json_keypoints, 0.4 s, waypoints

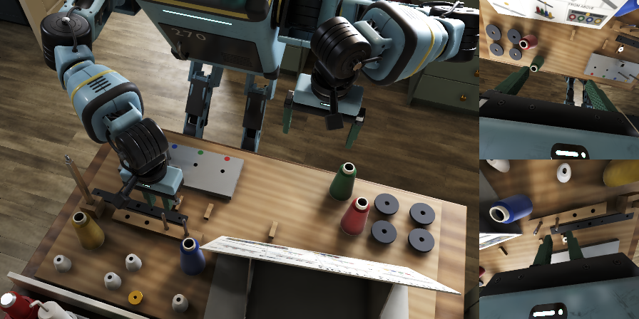R 577 55 136, -1 1 -100, -1 -100 -1, 28. L 430 343 304, 0 -2 -100, 2 -100 2, 110. Base. Camera 985 360 966, -56 -17 -81, -30 95 0
{"right": {"points": [577.5, 54.6, 255.5, 576.9, 79.0, 135.6, 576.5, 31.3, 135.4]}, "left": {"points": [429.5, 345.2, 423.5, 430.7, 277.9, 304.8, 428.7, 407.9, 302.3]}, "base": [0.0, 0.0, 0.000]}

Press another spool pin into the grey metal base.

{"right": {"points": [582.5, 57.8, 249.3, 582.9, 82.3, 129.4, 582.5, 34.6, 129.2]}, "left": {"points": [429.3, 344.7, 423.6, 430.5, 277.4, 304.9, 428.5, 407.4, 302.3]}, "base": [-0.1, 0.0, 0.000]}
